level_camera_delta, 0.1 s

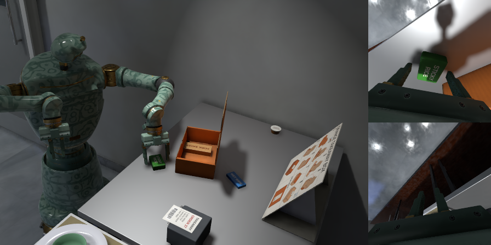R -453 886 1098, 14 93 -35, 93 1 37, 26. L -63 953 1179, 11 94 -32, 94 0 34, 86. Base. Camera 980, 3 54 84, 100 -6 0

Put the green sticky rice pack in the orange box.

R500500500 L501514497500500500500 B500500500
